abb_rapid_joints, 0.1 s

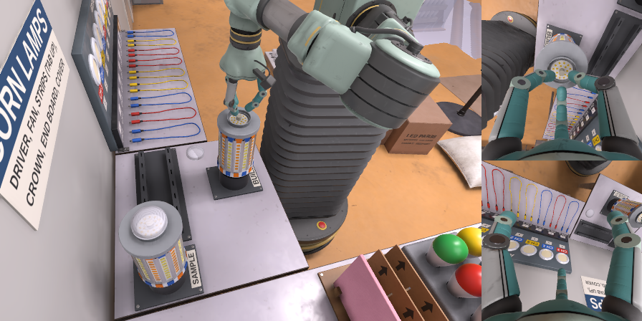R joints 128 4 -102 54 -103 133 92, 521 -22 1239, 0 0 -100, 0 100 0, 142, tips 0 -82 147, 71 41 147, -71 41 147. L joints 119 62 -103 125 -109 114 80, 378 295 1043, 0 0 -100, 56 83 0, 24, tips 0 20 147, 17 -10 147, -17 -10 147. Torso joints 342. Base. Camera 450 822 1449, -11 -66 -75, -99 9 7
T_ROB_R: MoveAbsJ [128.1,4.2,-101.7,54.4,-103.1,133.2,92.1], vmax, fine, tool0;
T_ROB_R: g_MoveTo 142.1;
T_ROB_R: Set_thumb [0.0,-81.8,146.7];
T_ROB_R: Set_index [70.7,40.8,146.7];
T_ROB_R: Set_middle [-70.7,40.8,146.7];
T_ROB_L: MoveAbsJ [119.0,61.8,-102.5,124.7,-109.1,113.7,80.1], vmax, fine, tool0;
T_ROB_L: g_MoveTo 24.4;
T_ROB_L: Set_thumb [0.0,20.4,146.8];
T_ROB_L: Set_index [17.4,-10.0,146.8];
T_ROB_L: Set_middle [-17.4,-10.2,146.9];
Set_torso [341.6];
Set_base [0.0,0.0,0.0];

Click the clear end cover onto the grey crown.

T_ROB_R: MoveAbsJ [128.1,4.2,-101.7,54.4,-103.2,133.2,92.0], vmax, fine, tool0;
T_ROB_L: MoveAbsJ [119.4,61.7,-102.4,124.5,-108.9,114.2,79.9], vmax, fine, tool0;
T_ROB_L: Set_thumb [0.0,20.8,146.8];
T_ROB_L: Set_index [17.2,-10.0,146.8];
T_ROB_L: Set_middle [-17.4,-10.3,146.9];
Set_base [0.1,0.1,0.0];
